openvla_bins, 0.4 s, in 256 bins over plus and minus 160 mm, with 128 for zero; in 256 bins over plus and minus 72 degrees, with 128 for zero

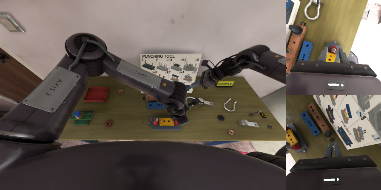R 324 -60 614, -37 32 87, 47 -74 48, 7. L 215 129 548, 40 41 82, 25 82 -52, 36. Base. Head 0 57. Camera 653, 0 -54 -84

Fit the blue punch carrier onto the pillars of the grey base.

150 133 137 128 132 133 19 97 90 154 128 132 136 121 128 128 128 128 128
